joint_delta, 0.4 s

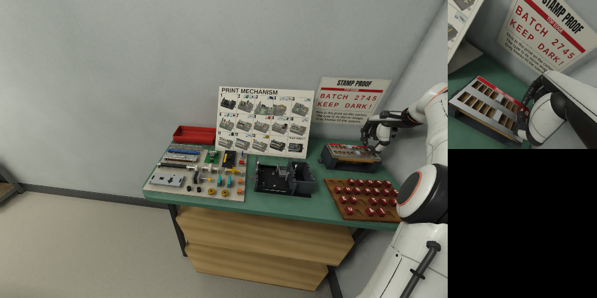R joints 24 34 57 3 68 -57, 774 -230 82, -1 0 -100, 99 12 -1, 5, tips 25 48 155, 26 85 156, 9 64 89, -14 61 79, -31 59 72. Torso joints 304. Base. Camera 26 179 535, 77 22 -60, 28 -96 0

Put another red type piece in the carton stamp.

R500499500500499500501t500499500i500501500m500499500r500500500l501500500 B500500500
